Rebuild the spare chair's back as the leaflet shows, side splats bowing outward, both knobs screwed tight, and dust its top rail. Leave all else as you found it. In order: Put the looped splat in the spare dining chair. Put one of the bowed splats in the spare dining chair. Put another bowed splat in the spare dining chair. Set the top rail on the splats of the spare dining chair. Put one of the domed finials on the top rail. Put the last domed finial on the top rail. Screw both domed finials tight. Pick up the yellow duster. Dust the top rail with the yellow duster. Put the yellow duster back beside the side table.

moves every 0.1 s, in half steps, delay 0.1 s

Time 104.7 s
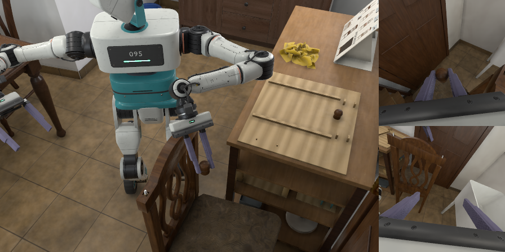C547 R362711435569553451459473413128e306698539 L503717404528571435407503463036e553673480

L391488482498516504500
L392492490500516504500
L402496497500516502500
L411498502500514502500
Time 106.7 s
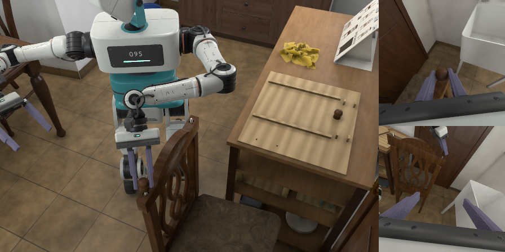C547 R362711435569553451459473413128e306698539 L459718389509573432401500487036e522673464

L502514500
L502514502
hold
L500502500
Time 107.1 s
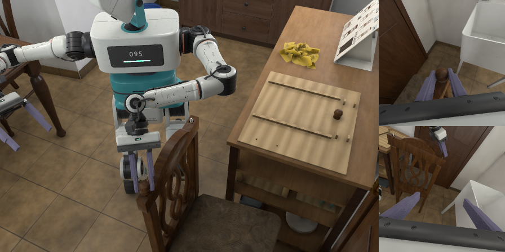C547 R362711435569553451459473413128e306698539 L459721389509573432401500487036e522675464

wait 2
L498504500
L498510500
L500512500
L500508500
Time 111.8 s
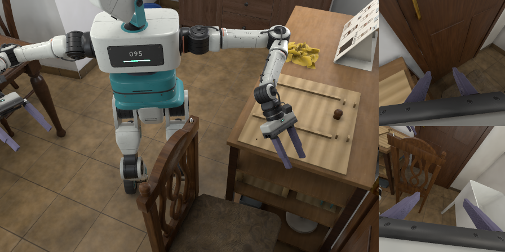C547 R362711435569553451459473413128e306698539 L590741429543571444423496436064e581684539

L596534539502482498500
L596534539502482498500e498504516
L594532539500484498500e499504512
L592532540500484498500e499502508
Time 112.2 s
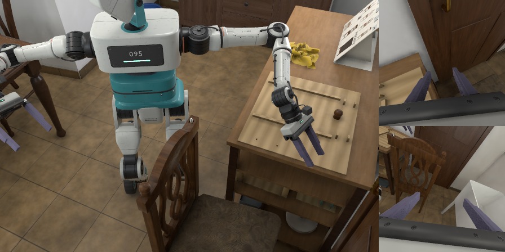C547 R362711435569553451459473413128e306699539 L611749438550572451432498427064e580684544

L582528537502484498500e500500502
L569524534502486498500e500502498
Re500492502 L548516523500492498500e500502500
L531510513500496498500
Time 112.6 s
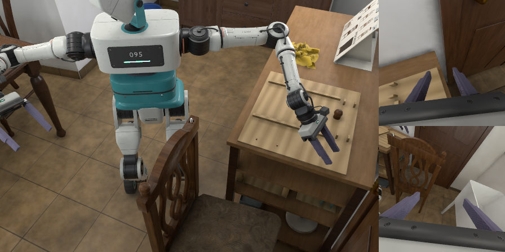C547 R362711435569553451459473413128e306699539 L630755446556572458441499419064e580684545

L513504506500496498500
hold
hold
L500498500
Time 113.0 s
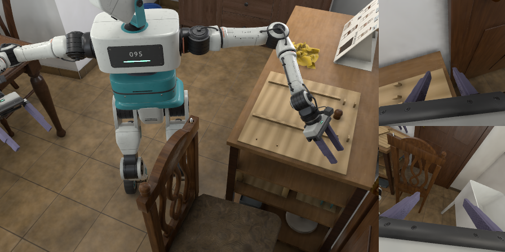C547 R362711435569553451459473413128e306698539 L634757448558571460443500418064e580684545

B500500501
B500500509
B500500524
L502502502 B500500541
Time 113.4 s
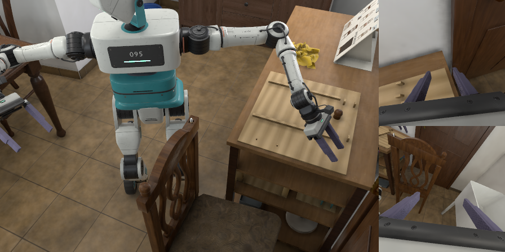C547 R364711433570553452460473412128e306698538 L636757452559571461445500417064e580684546

R502500498 B500500554
R502500498 L502500502 B500500562
R502500500 L502500502 B500500564
B500500561
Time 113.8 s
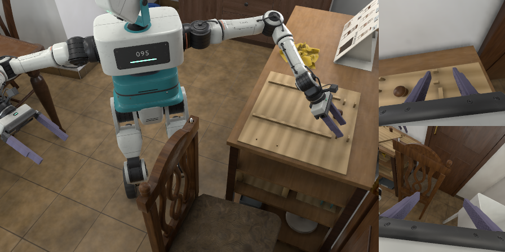C547 R386711421577553465476473407128e310698516 L650757487565571472460500408064e579684568

B500500553
L498500498 B500500540
R498500500 B500500524
L498498496
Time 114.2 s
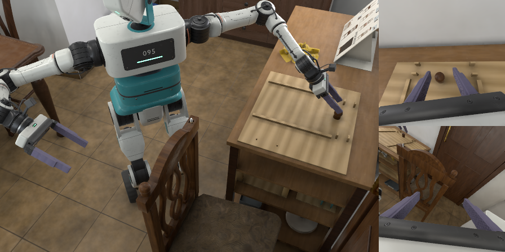C547 R405711414581553477490473404128e317698495 L656757518568571481474500403064e574684590

R496500500
hold
hold
hold
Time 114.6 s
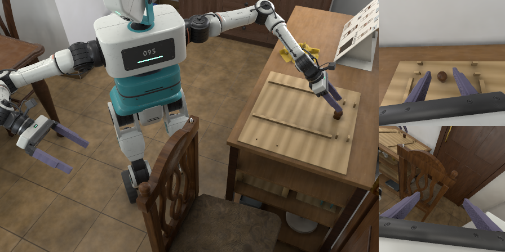C547 R405711414581553477491473404128e318698493 L656757519568571482474500403064e574684592

L504512500
L508524501
L512538499
L516548502
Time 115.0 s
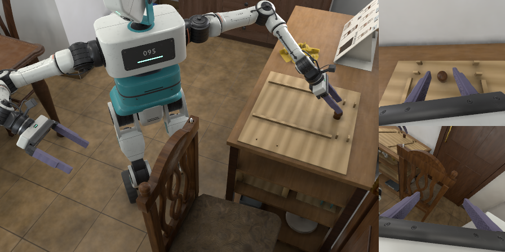C547 R406711414581553477491473404128e318698493 L658760519568571482475500403064e574684591

L514546500
L510540499
L506530499
L504518498500500500460
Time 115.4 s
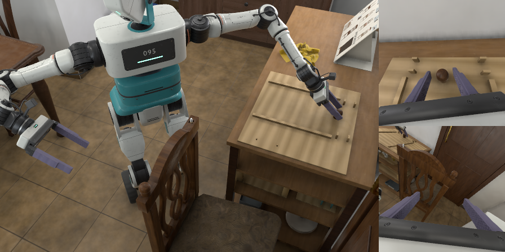C547 R406711414581553477491473404128e318698493 L660770519568571482475500403064e576686585

L502510498500500500460
L502506500500500500460
L500502502500500500460
L500500500500500500462
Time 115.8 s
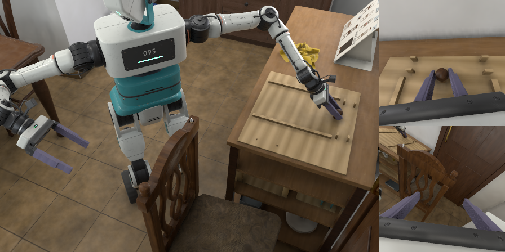C547 R406711414581553477491473404128e318698493 L661772518568571482474500403036e577687583

L500500500
hold
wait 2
L500490500
L500476500
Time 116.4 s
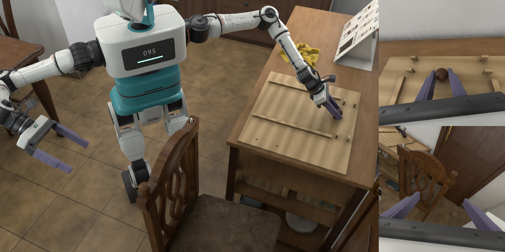C547 R406711414581553477491473404128e318698493 L661772518568571482474500403036e577687583

L500460500
L500450500
L500460500
L500476500
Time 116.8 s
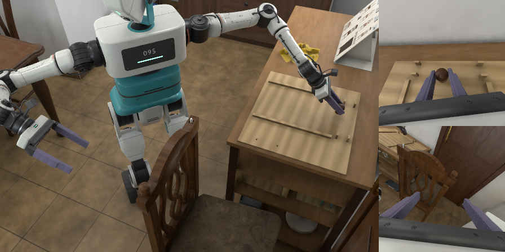C547 R406711414581553477491473404128e318698493 L661763519568571482475500403036e576685587

hold
L500496500
hold
hold
R508500497499500494500 L492498497496496504500
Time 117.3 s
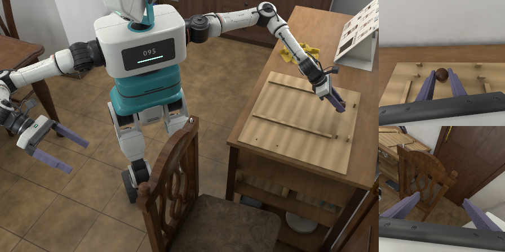C547 R406711414581553477491473404128e318698493 L661761518568571482474500403036e575685588

R517498492495500487500 L483498492491494507500
R532494487492498479500 L469494487485490512500
R544492485489498471500 L458490481476484515500
R550490481490502467500 L450490476474482519500
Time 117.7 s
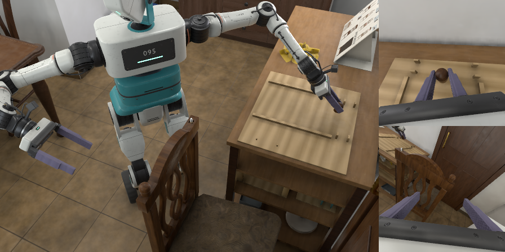C547 R410710413586545476489471405128e318699493 L657760517565573480479492402036e575685589

R554488482488504464500 L448490476474482521500
R560488482488506462500 L449490474474482521500
R566488483490506465500 L450488474474484521500
R568488481491508473500e513514469 L456490477478486518500
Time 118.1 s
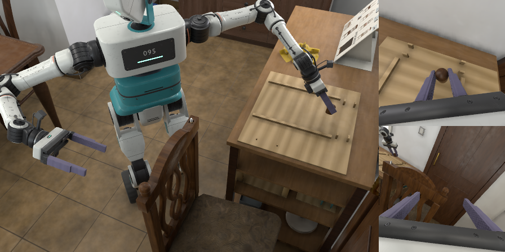C547 R422708409594518471478467408128e319702492 L646758511557578473496470405036e573684593

R568488481492510479500e518518466 L462492480480486516500
R569488479494508481500 L466492482482486516500
R571486476497506488500e537542452 L466490482482488516500e495506511
R576488472501506494500e542534444 L464490480482488516500
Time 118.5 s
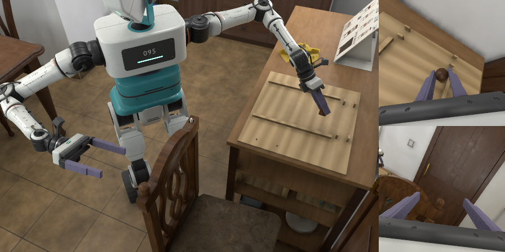C547 R437705404594499465467466412128e324708484 L637755507550580466512455411036e572683595

R576486470e545520441 L462492480482488518500
R574486468500500502500e547504435 L460492480482486518500
R574490466501498508500e548488431 L462490480482486518500
R571494461504494517500e552476427 L460490478482486520500
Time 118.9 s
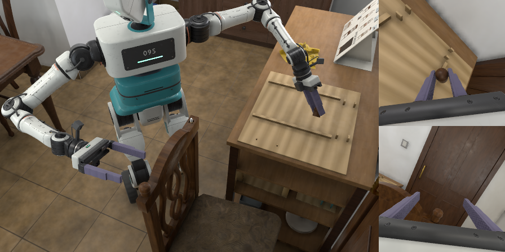C547 R456702397593498463465467412128e337712466 L627753502543581459529445422036e570684598

R565498459507492525500e558470428 L456490475481484524500
R553504462509490531500 L452490475481484526500
R538506468508490535460 L450488474481482526500
R523508476508490537460 L449488472483482528500
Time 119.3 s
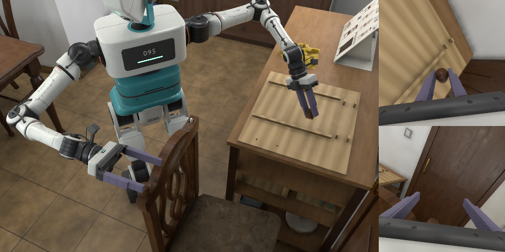C547 R469702389594514470476466409128e347708455 L618751497534581453546442433036e570684599

R514510481508492537460 L449488472483482530500
R509510487508492537500 L449488472485482530500
R505508492508492537460 L449488474487482531500
R501510494506492537460 L449488474489482531500
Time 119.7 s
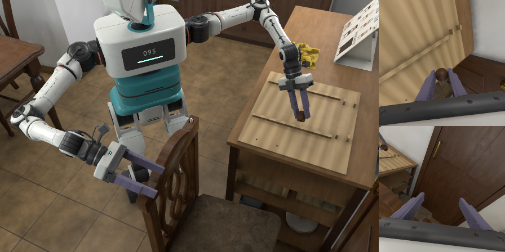C547 R473704385588542478493467406092e358698446 L607748491524581447568447449036e570684599

R498510498506492537500 L449490474491482531500
R494510501506494537500 L446490476492484533500
R492512501506494537500 L448488476494484534500
R488512503506494537500 L448486476496482534500
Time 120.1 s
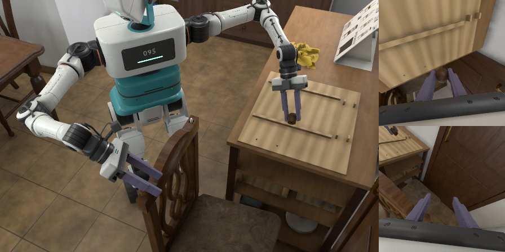C547 R472707385574566486507472404054e369688440 L595746485511581443585463464036e571684597

R485512506504494537500 L448488478498482534500
R483512508504494537500 L448488478498484534500
R481512508504494537500 L448488478500484534500
R481510510504494537500 L448488480504484535500
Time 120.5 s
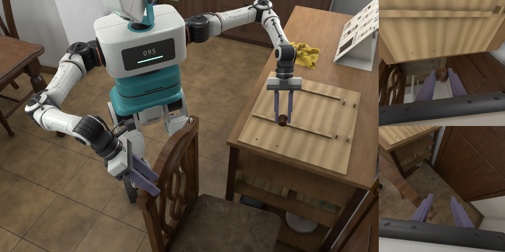C547 R469709386553584493519480404052e381679437 L584743480498581442596486477036e573684594

R479510510504496539500 L450488482506484535500
R479510512504496539500 L450486482506484533500
R476510513504494537500 L450486482508484533500
R477510512502496534500 L449486484513484532500
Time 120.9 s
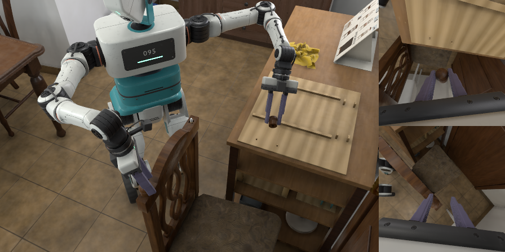C547 R464712388527596497527490404052e394672438 L572740476484581444599513490036e575684589

R479510510502496532500 L449484484515484532500
R483506508501496524500 L449484484515484532500
R489502505500498516500 L451486487517484530500
R494500503 L451484489519484528500
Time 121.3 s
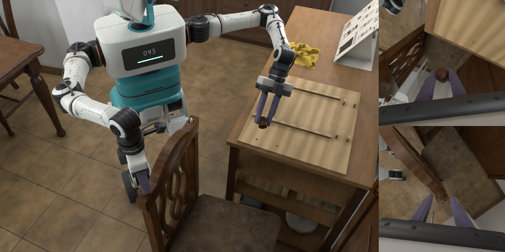C547 R460714390504600500532499405052e404668439 L561737473470581450593537505036e577684582

R498500502500500504500e498500502 L451484489521486526500e509490459
Re504498500 L451484489523486525500e509488457
L453484489525484525500e507492458
L453484491526484523500e505494456
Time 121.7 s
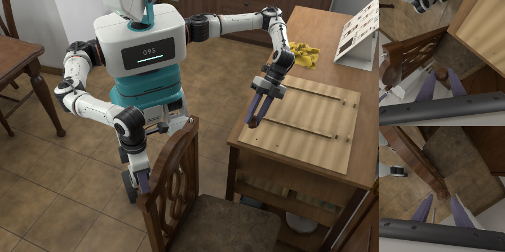C547 R459713391500600500532500405052e406667440 L550733470459582459582553524036e579682573

L453484493528484521500e503488452
L454484493528486519500e503492454
L456484493528486517500e501492454
L454484495530484515500e499490452
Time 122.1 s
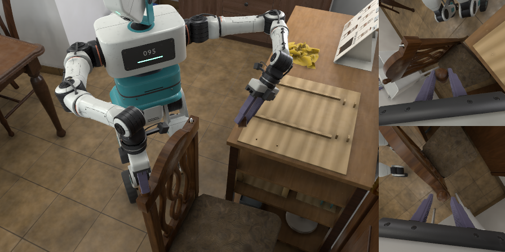C547 R459713391500600500532500405052e406667440 L539730468450581471568558545036e580680562

L456482495533484514500e496484445
L456484495533486514500
L458482495533486512500
L458482495533486510500
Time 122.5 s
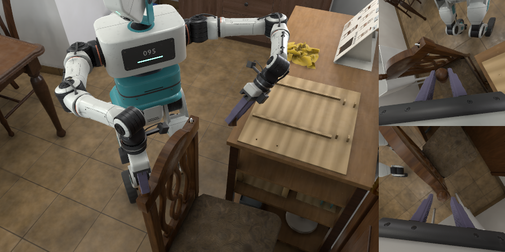C547 R459714391500600500532500405052e406667440 L529726467443581485555551566036e580678551

L458482495533486508500
L460482496535486508500
L460482498535486508500
L460482498534486506500
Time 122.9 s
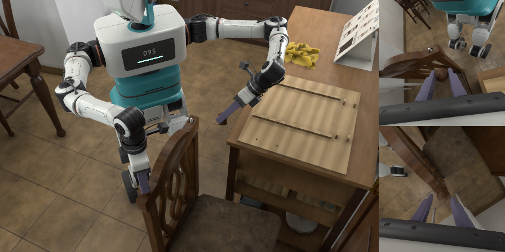C547 R459713391500600500532500405052e406667440 L520722466439579500544534583036e577675539

L460482498534486506500
L462482496532488505500
L466484496530488505500
L474488499524490503500e485488472
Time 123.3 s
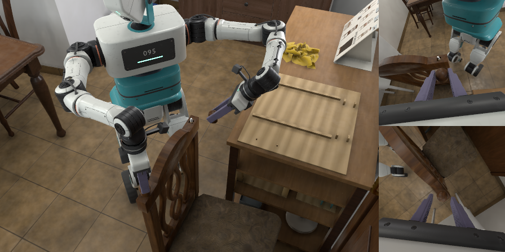C547 R459714391500600500532500405052e406667440 L511718465435574514534512593036e573673529

L482492500514494502500
L490494499506498503500
hold
L500500500500500500500
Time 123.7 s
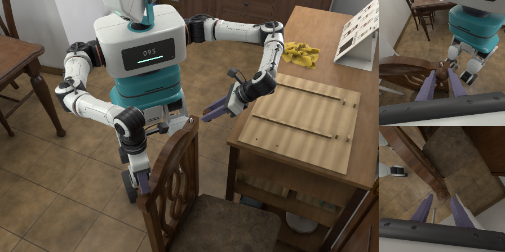C547 R459714391500600500532500405052e406667440 L507716465432571520529500596036e571671525

L500500500
hold
L492500503
L477500506
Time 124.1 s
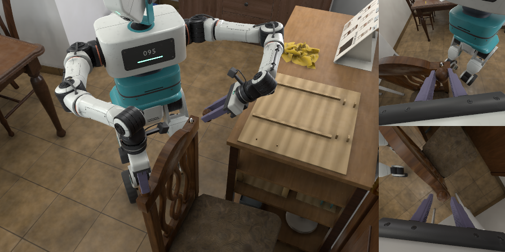C547 R459714391500600500532500405052e406667440 L507716465432571520529500596036e571671524

L461500510
L444500518
L444504518
L456508513
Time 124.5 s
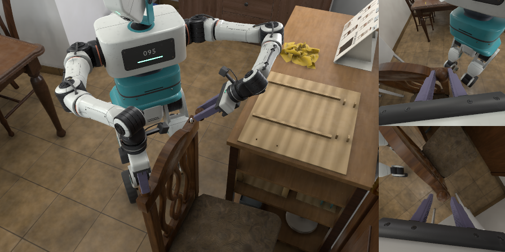C547 R459714391500600500532500405052e406667440 L499716468433571520529500596036e571671524

L473514507
L490518503
L500516500
L502514498
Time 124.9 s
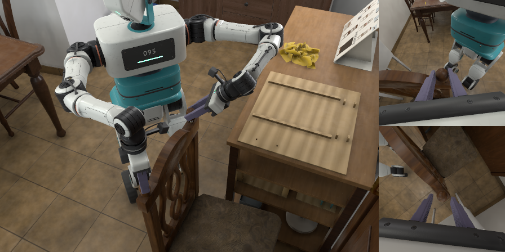C547 R459714391500600500532500405052e406667440 L492719470433571520529500596036e570672524

L500510500
L500508498
hold
hold
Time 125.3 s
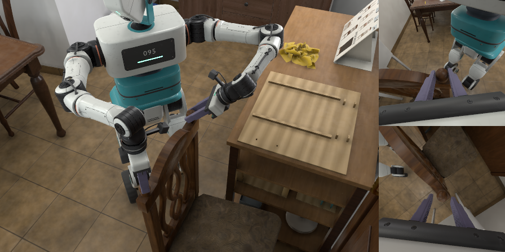C547 R459714391500600500532500405052e406667440 L492721470432571520529500596036e571673524

L500504498
L500510498e498496498
L500512498
L500508498
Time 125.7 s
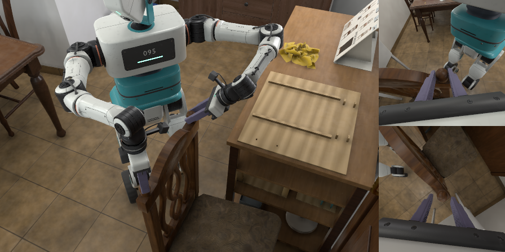C547 R459714391500600500532500405052e406667440 L492723470433571521529499596036e570673523

L500506498
hold
hold
L500502498500498500522
L500500498
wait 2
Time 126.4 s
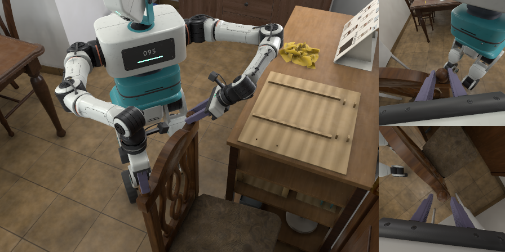C547 R459714391500600500532500405052e406667440 L492723470432571520528499596036e571673523

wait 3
L500500500
hold
hold
R500502500500462500500 L508488497
R500502500500426500500 L517474496
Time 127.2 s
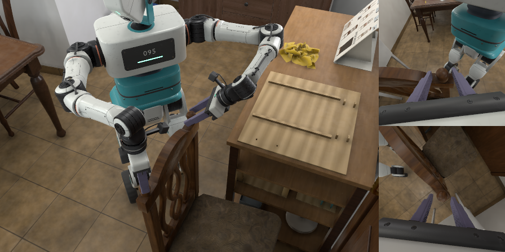C547 R459713391500600500532500405052e406667440 L492723469432571520528500596058e571673524

R500500500500414500500 L525456493
R500500500500414500500 L531444491498502498500
R500500500500414500500 L525452493495502487500
R500500500502414500500 L513468495493502475500
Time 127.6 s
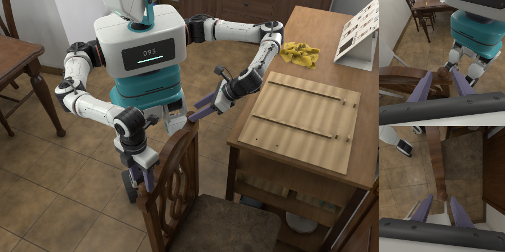C547 R459714391500600499581500442052e405667440 L498714468433571520528500596058e570670524

R500500500502414500500 L504484498491502469500
R500500500500414500500 L498496502492500467500e482452496
R500500500498414500500 L496504502490500467500
R500500500500420500500 L492506503490502467494
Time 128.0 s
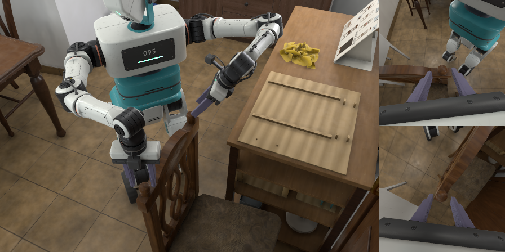C547 R459714391500600500600500504052e406667440 L499709467450585515529500596058e567660523

R500500500500450500500 L490508503489502469500
L490510501489502469500
R500500500500498500500 L490510503490500467500
L489510505489500469500
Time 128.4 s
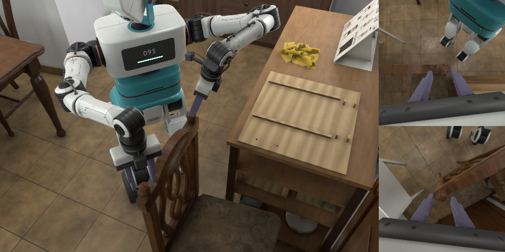C547 R459714391500600500591500542052e406667440 L497711468473596508530500595052e562652521

L492510503491502473500
L494510503492502477500
R500500500 L494506503494500483500
L496502502497500490500
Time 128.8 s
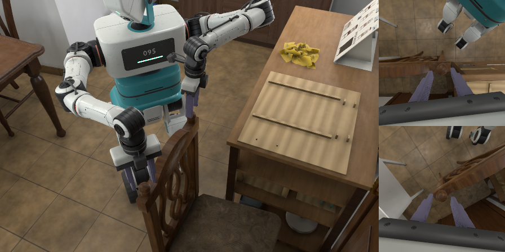C547 R459714391500600500591500542052e406667440 L495713469497600501531500595052e554644517

hold
hold
hold
hold
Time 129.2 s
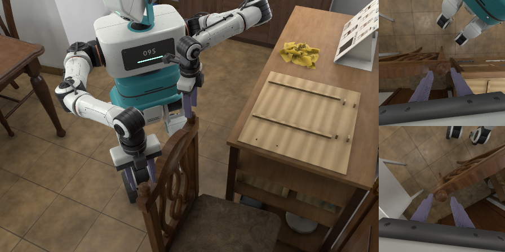C547 R459714391500600500591500542052e406667440 L495714469500600500531500595052e553643517

L500500500500474500500e493486507
L500502500500446500500
L498500500500438500500
R500500500 L500502500500442500500
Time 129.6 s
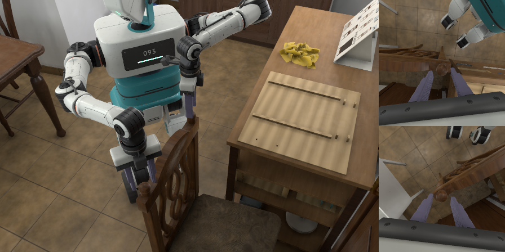C547 R459714391500600500591500542052e406667440 L495714469500600500511500599052e552641518

R500512500 L500512500500464500500
R500526500 L500524502
R498540500 L500538500
R498546500 L502546498
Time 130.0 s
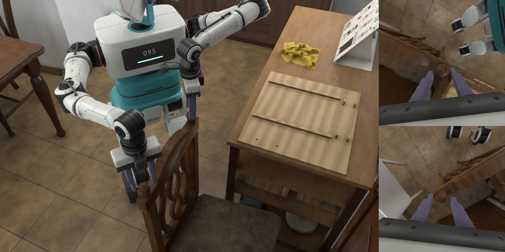C547 R459716391500600500591500542052e405669439 L495716469500600500483500599052e551640518

R500538500 L502540500
R500524500 L502524500e500502498
R500510500 L502510502
L500502502
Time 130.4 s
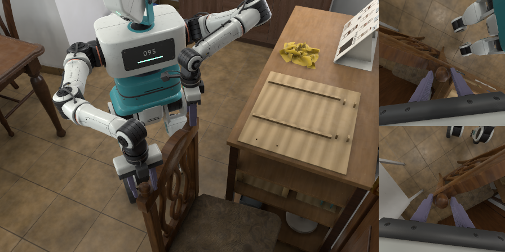C547 R459725391500600500591500542052e403673438 L495725469500600500483500599052e552642516

hold
R500502500500500500473 L500500498500500500472
hold
hold
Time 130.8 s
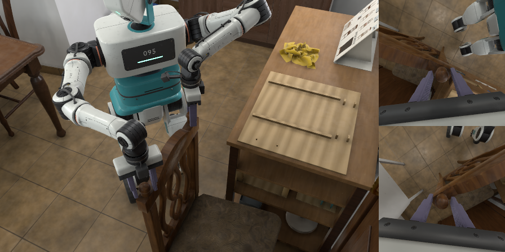C547 R459725391500600500591500542052e402673438 L495725469500600500483500599051e552642516

hold
hold
hold
hold
